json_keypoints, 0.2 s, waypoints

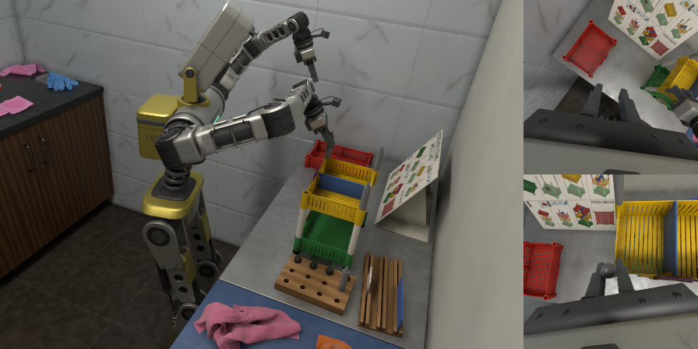R 496 94 296, 57 1 -82, 3 -100 1, 19. L 407 332 440, 42 7 -91, 18 -98 0, 30. Base. Camera 399 -1223 936, -8 85 -52, 99 15 9
{"right": {"points": [427.6, 92.7, 394.4, 495.4, 113.0, 295.7, 496.6, 74.3, 296.1]}, "left": {"points": [356.7, 323.4, 548.9, 411.0, 307.6, 440.2, 402.2, 356.4, 440.0]}, "base": [0.0, 0.0, 0.000]}

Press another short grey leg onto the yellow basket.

{"right": {"points": [426.5, 91.7, 383.6, 495.0, 103.6, 285.3, 495.6, 83.6, 285.3]}, "left": {"points": [356.7, 322.6, 548.9, 411.1, 307.6, 440.1, 402.0, 356.4, 440.2]}}
